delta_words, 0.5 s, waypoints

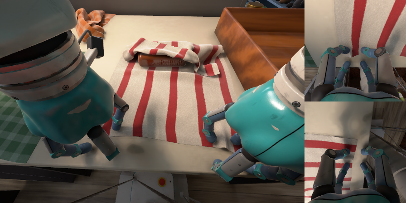R 120 196 46, 0 100 -5, -74 -3 -67, 39, tips 0 -25 123, 26 0 123, 0 27 123, -28 0 123. L -85 196 71, 0 100 -5, 74 3 68, 39, tips 0 26 123, 26 0 123, 0 -26 123, -26 0 123. Base. Head 3 54. Camera 210, 0 81 58, 100 0 0

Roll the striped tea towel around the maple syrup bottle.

R left 3 down 3 near 1 tipaway 0 close 19t500510500i491500500m500490500r506500500 L right 3 down 3 near 1 tipaway 0 close 14t500492500i493500500m500507500r507500500 B500500500
